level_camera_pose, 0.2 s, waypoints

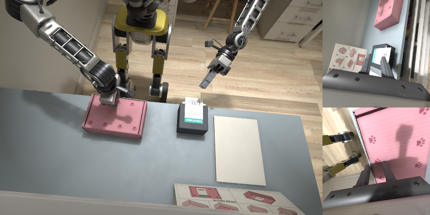R -152 682 325, 1 100 7, -12 7 -99, 35. L 202 616 366, -56 44 -70, 5 87 50, 26. Base. Camera 1586, 5 92 39, 100 -5 0
R462671331501600507488507401035 L551654341444544430505587550026 B500500500

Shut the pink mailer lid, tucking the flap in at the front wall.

R462668331500600506487506401036 L551658342444543430504587550026
